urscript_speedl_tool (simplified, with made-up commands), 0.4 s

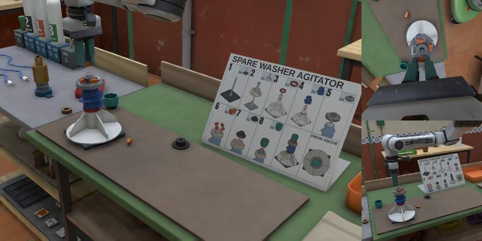R -270 387 1135, 0 100 -1, -77 0 -64, 19. Base. Camera 635, 0 46 89, 100 -1 0

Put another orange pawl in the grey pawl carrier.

speedl(in_tool([-0.024, 0.010, 0.028, 0.01, -0.01, -0.01]), a=5)
rq_move(255)
set_base([0.000, 0.000, 0.000])
